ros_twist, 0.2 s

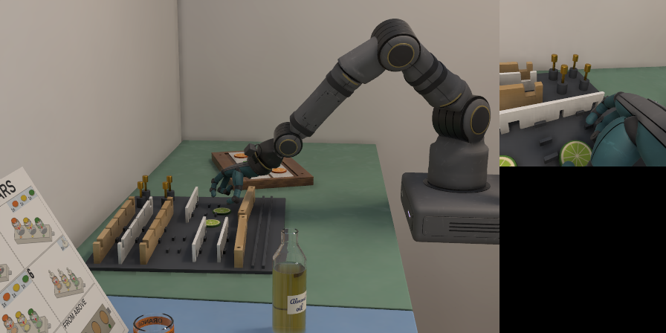R 605 70 878, 41 37 -83, 68 -74 1, 34, tips 13 7 93, 13 72 93, 5 36 62. Base. Camera 357 1613 1370, 11 -96 -25, -99 -11 -1

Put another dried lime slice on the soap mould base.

twist: {linear: {x: -0.001, y: 0.006, z: -0.039}, angular: {x: 0.01, y: 0.05, z: -0.13}}
gripper: {position: 0.034}
thumb: {thumb_x: 0.000, thumb_y: 0.000, thumb_z: 0.000}
index: {index_x: 0.000, index_y: 0.000, index_z: 0.000}
middle: {middle_x: 0.000, middle_y: 0.000, middle_z: 0.000}
cmd_vel: {linear: {x: 0.000, y: 0.000}, angular: {z: 0.00}}
